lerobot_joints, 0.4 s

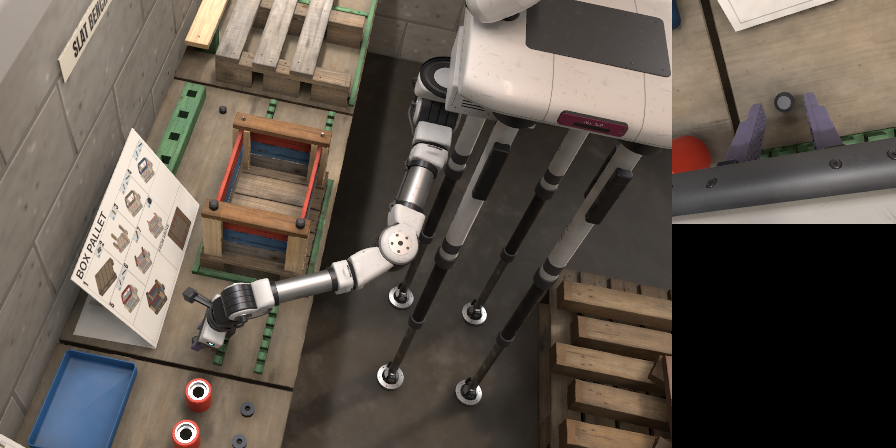R joints -89 72 81 62 98 68 31, 672 544 36, 40 0 -91, 0 -100 0, 40. Torso joints 684. Base. Camera 413 1268 1583, 0 -59 -81, -98 -17 12
{"j1.pos": -88.9, "j2.pos": 72.2, "j3.pos": 81.4, "j4.pos": 61.7, "j5.pos": 97.8, "j6.pos": 68.0, "j7.pos": 30.7, "grip.pos": 36, "t1.pos": 683.8, "forward.pos": 0.0, "left.pos": 0.0, "turn_left.pos": 0.0}

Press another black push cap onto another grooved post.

{"j1.pos": -87.2, "j2.pos": 71.2, "j3.pos": 81.7, "j4.pos": 59.0, "j5.pos": 98.1, "j6.pos": 66.5, "j7.pos": 31.9, "grip.pos": 36, "t1.pos": 683.8, "forward.pos": 0.0, "left.pos": -0.2, "turn_left.pos": 0.0}
